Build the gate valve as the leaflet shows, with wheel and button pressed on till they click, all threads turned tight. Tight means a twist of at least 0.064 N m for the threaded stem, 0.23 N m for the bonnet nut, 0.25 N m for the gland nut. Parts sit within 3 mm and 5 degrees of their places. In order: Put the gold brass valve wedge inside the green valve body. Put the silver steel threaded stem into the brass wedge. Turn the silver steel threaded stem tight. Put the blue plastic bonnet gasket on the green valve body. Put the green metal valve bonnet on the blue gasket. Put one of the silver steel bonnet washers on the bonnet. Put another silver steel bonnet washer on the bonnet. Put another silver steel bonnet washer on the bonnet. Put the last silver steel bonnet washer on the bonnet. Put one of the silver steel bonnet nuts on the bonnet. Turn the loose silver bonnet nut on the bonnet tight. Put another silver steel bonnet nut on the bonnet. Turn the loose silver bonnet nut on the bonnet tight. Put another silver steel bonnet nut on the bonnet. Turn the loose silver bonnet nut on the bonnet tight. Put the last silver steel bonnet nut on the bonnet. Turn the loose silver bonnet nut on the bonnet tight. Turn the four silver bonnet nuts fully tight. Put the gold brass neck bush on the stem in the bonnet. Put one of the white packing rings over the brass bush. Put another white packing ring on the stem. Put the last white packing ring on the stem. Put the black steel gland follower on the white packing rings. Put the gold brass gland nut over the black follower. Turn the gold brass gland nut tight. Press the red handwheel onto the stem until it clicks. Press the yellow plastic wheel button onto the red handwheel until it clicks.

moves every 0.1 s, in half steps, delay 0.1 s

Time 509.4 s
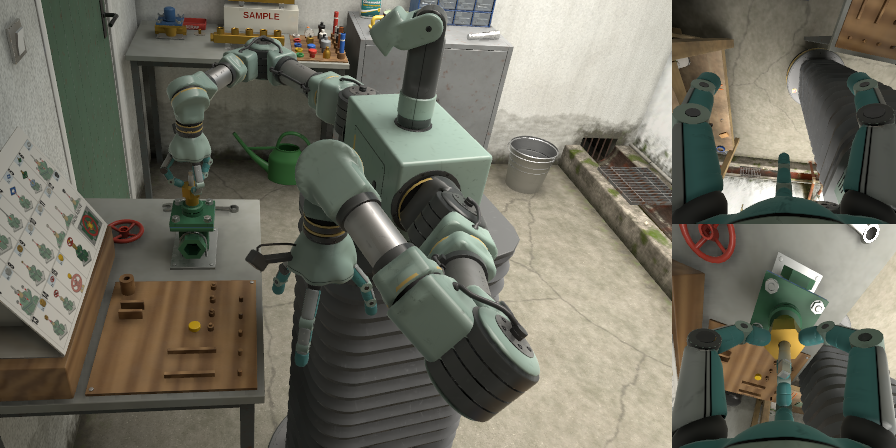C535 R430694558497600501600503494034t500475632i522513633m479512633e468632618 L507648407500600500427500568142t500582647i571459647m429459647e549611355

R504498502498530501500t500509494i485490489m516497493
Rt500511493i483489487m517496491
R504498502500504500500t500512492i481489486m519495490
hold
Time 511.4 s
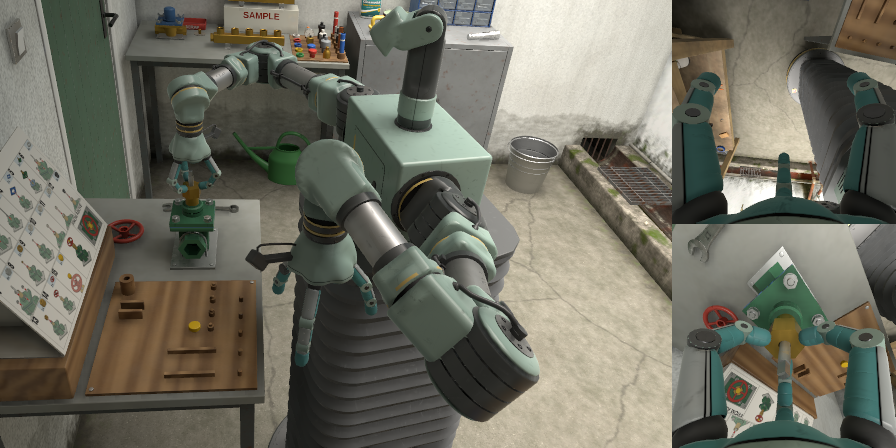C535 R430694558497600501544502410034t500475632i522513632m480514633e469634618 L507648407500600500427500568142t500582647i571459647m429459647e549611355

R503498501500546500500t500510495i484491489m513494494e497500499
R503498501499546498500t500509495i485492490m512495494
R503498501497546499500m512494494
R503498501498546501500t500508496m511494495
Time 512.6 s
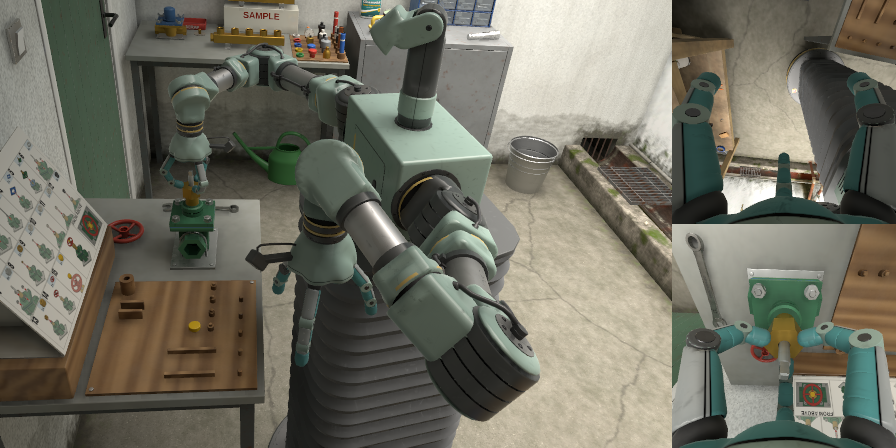C535 R430694558497600501461499408033t500475632i521513632m480515633e469636618 L507648407500600500427500568142t500582647i571459647m429459647e549610355

Rm511492494
Ri487492491m512492493
Rt500507496i489494493m510493494
Rt500502499i496498498m503498499
Rt500499500i501500500m499500500
Rt500498500i502501500m498501500
Rt500496500i503502500m497502500
Rt500495500i504503500m496503500
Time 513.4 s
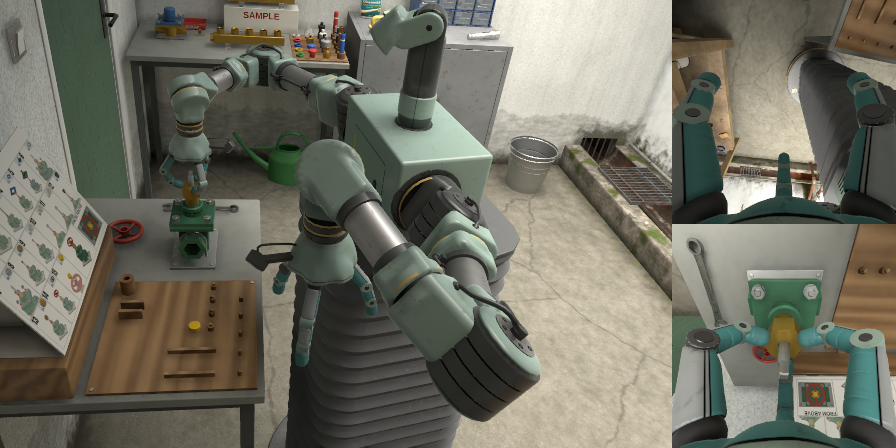C535 R430694558497600501460500408037t500473632i522514632m478516633e469636618 L507648407500600500427500568142t500582647i571459647m429459647e549610355

Rt500494501i505503501m493503500
Rm494501500
R502496499500498500500i503501501
R502496499500484500500i502500501m499499500
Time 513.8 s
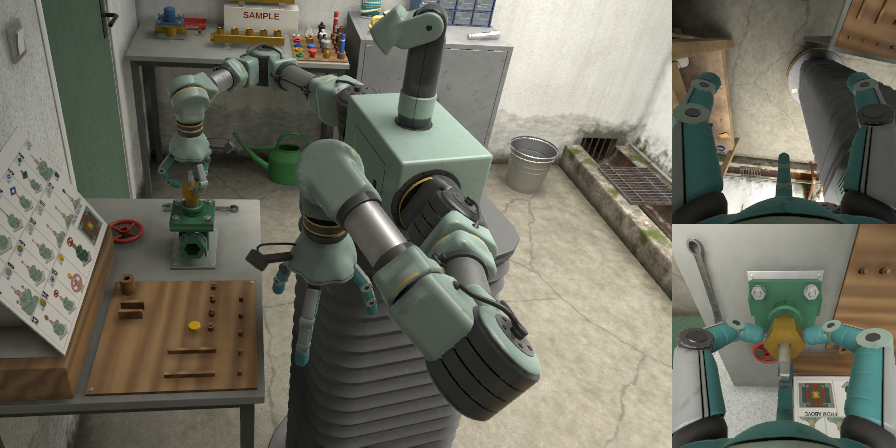C535 R430694559497600501460500408048t500468633i527517632m472517633e469636618 L507648407500600500427500568142t500582647i571459647m429459647e549610355

R502498499500468500500m500499500
R503498501500458500500
R503498501503454501500
R503496501503454501500
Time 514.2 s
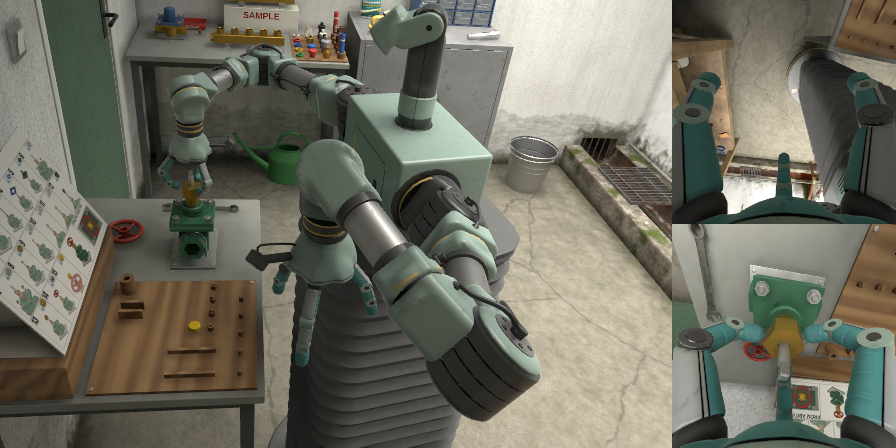C535 R430694558497600500478500402049t500467633i528516633m472517633e469636618 L507648407500600500427500568142t500582647i571459647m429459647e549610355

R502496499503452501500
R502498499502452499500e495488498
R502498499502452499500
R503498501502454499500
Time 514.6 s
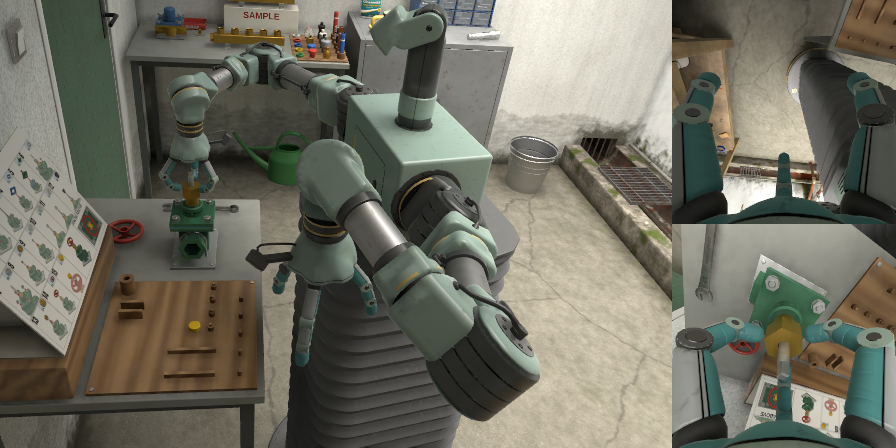C535 R430694558497600501512501401049t500467633i528516633m472517633e469634618 L507648407500600500427500568142t500582647i571459647m429459647e549611355

R503496501500454500500
R503496501500454500500
R503496501502454499500
R503498501503454501500
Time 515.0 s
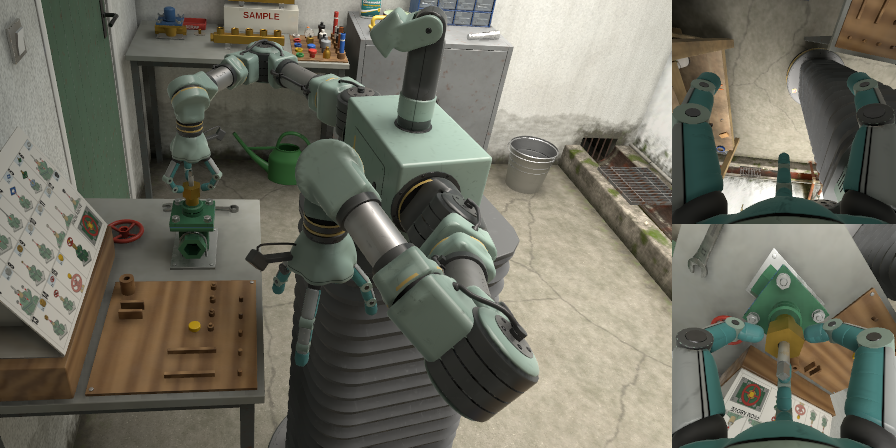C535 R430694558497600501536502407049t500467633i528516633m472517633e469634618 L507648407500600500427500568142t500582647i571459647m429459647e549611355

R502498499503454501500
R502498499503454501500
R502498499502454499500
R503498501502452499500
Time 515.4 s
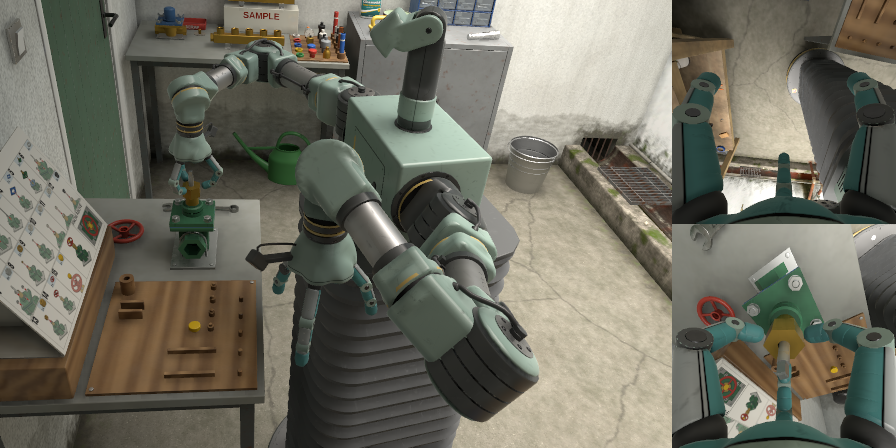C535 R430694558497600501561503421049t500467633i528516633m472517633e469633618 L507648407500600500427500568142t500582647i571459647m429459647e549611355

R503498501502452499500
R503496501500454500500
R502496499500454500500
R503496501502454499500
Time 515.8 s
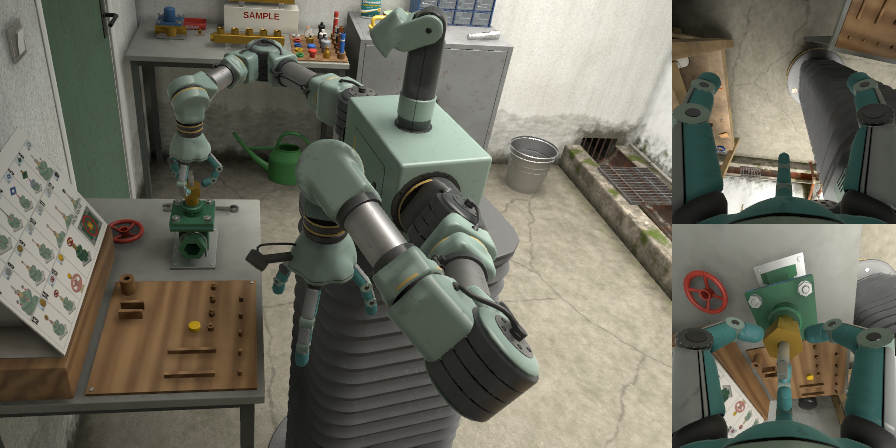C535 R430694558497600501584503445049t500467633i528516633m472517633e469633618 L507648407500600500427500568142t500582647i571459647m429459647e549611355

R503498501503454501500
R503498501503454501500
R502498499503454501500
R500498500502452499500
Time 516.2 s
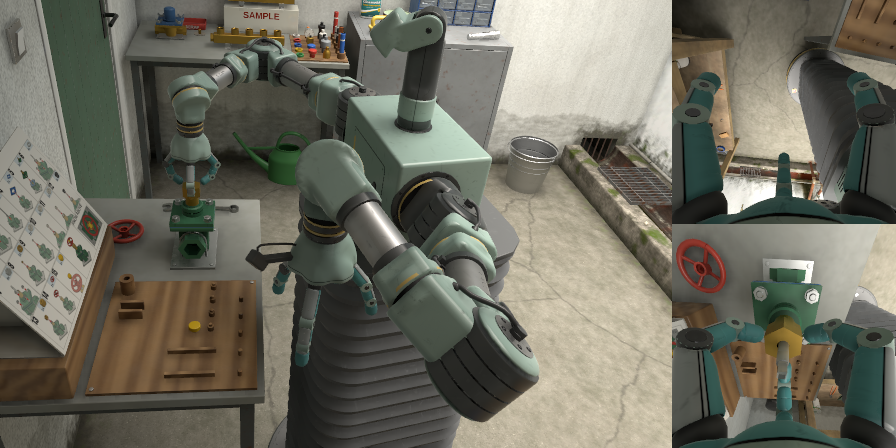C535 R430694558497600502596504471049t500467633i528516633m472517633e469632618 L507648407500600500427500568142t500582647i571459647m429459647e549611355

R500498500502452499500
R503498501500454500500
R503498501500454500500
R503496501502454499500
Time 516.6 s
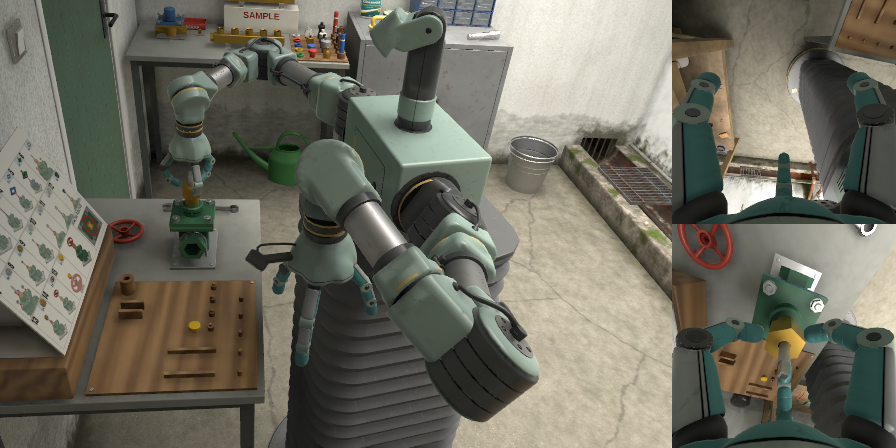C535 R430694558497600501600504497049t500467633i528516633m472517633e469632618 L507648407500600500427500568142t500582647i571459647m429459647e549611355

R503496501502454499500
R502496499503454501500e495490496
R502498499503454501500
R502498499503452501500
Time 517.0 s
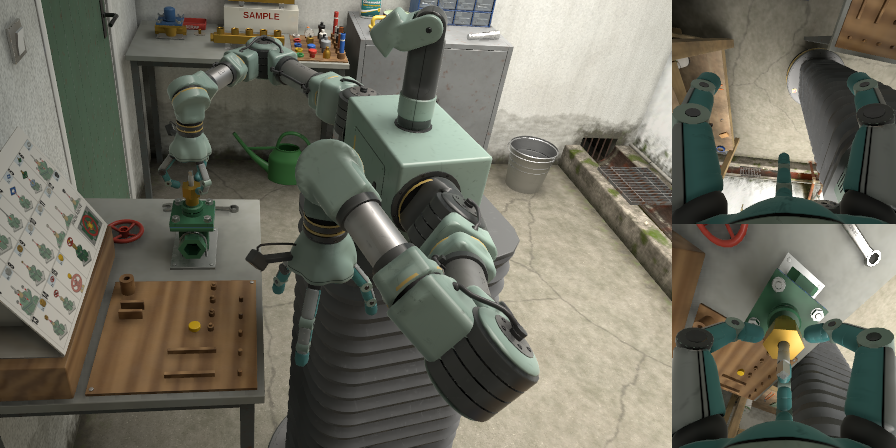C535 R430694558496600502596503529049t500467633i528516633m472517633e469630618 L507648407500600500427500568142t500582647i571459647m429459647e549611355

R503500501502452499500
R503498501500452500500
R503496501500454500500
R503496501502454499500
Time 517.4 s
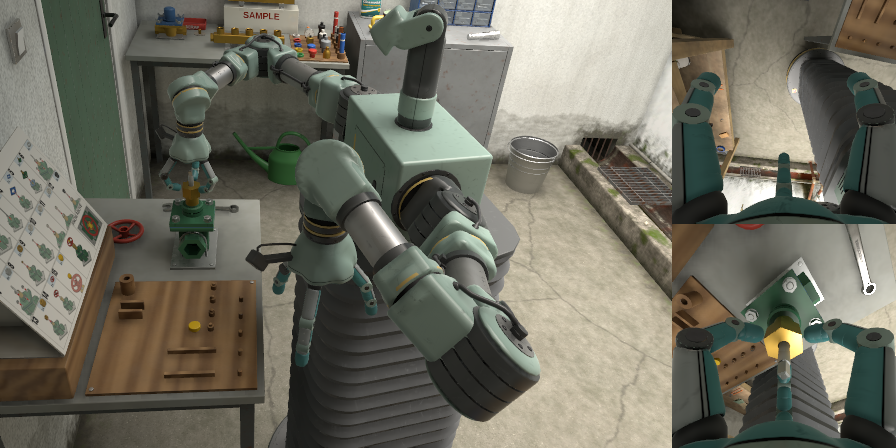C535 R430694558496600501583503556049t500467633i528516633m472517633e469630618 L507648407500600500427500568142t500582647i571459647m429459647e549611355

R503496501502454499500
R502498499502454499500
R502498499503454501500
R503498501503454501500
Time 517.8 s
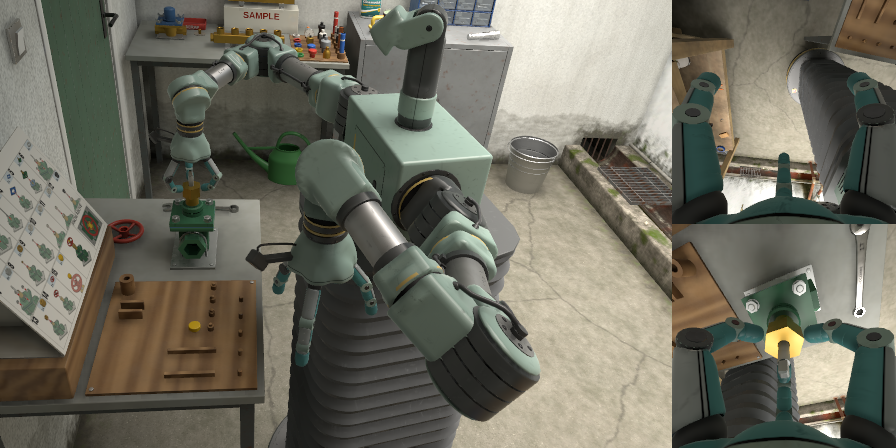C535 R430694558496600501563501577049t500467633i528516633m472517633e469629618 L507648407500600500427500568142t500582647i571459647m429459647e549611355

R503498501503454501500
R503498501500454500500
R502496499500454500500
R503496501502452499500
